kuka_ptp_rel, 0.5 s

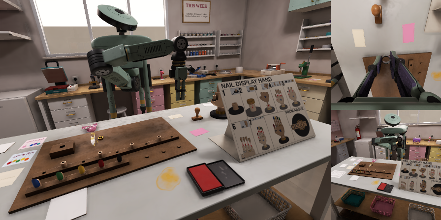R joints 33 113 -71 113 -60 98 -4, 574 197 173, -2 -1 -100, 100 -1 -2, 21. Torso joints 610. Base. Camera 1282 -126 378, -89 31 -34, 34 94 -6

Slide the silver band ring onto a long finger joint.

PTP_REL {A1 -18.70, A2 3.31, A3 -0.83, A4 -15.48, A5 0.10, A6 5.27, A7 5.06}
GRIP(0.0)
